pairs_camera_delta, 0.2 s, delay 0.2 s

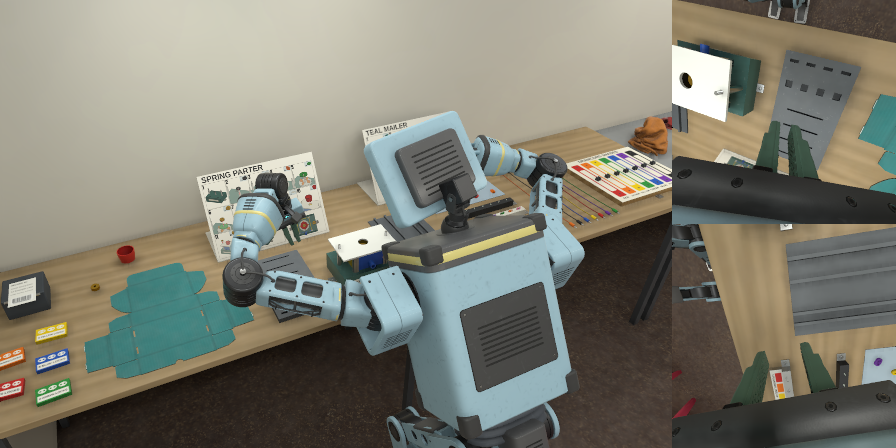R 367 -55 1806, 2 81 58, -50 -50 71, 40. L -126 45 1631, 24 73 64, -88 45 -17, 12. Base. Camera 2002, -1 -81 -58

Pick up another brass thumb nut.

R: position x=+89 y=-33 z=+31 rotation rx=-0.1 ry=-1.7 rz=-1.0 | L: position x=+0 y=+0 z=+0 rotation rx=-0.1 ry=+0.0 rz=+0.0
